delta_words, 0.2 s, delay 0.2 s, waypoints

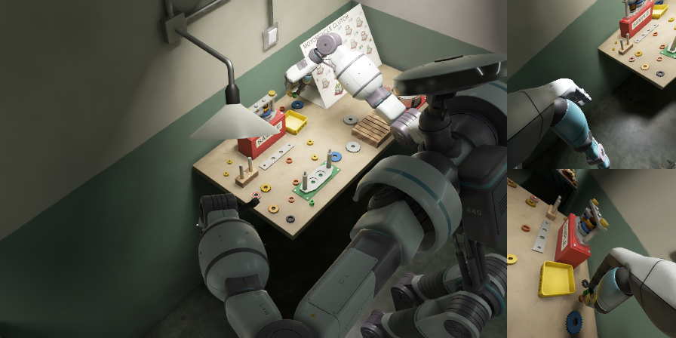R 88 1309 1641, -14 97 18, -95 -7 -31, 3, tips 21 41 153, 24 74 155, 9 55 79. L -159 1193 811, 15 97 -20, 58 -25 -78, 119, tips 22 14 152, 30 -130 154, 6 -130 154. Base. Camera 1428, -5 73 68, 100 6 0

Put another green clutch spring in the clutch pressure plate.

R right 110 up 23 away 7 tipnear 1 cw 11 tipleft 1 close 3t501508498i501492497m500500500 L right 0 tipaway 0 B499500500
